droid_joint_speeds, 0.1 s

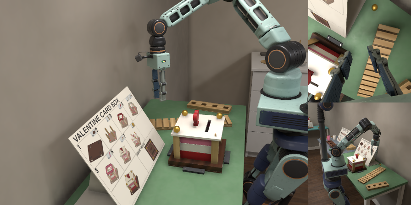R joints 32 43 64 101 -38 61 -9, 501 133 1025, -2 8 -100, 80 -59 -6, 42. Torso joints 407. Base. Camera 37 1114 1464, 41 -82 -40, -90 -42 -6

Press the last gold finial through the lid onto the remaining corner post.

[-0.11, 0.34, -0.03, -0.34, -0.21, 0.12, -0.73, 0.69, 0.000, 0.000, 0.000, 0.00]
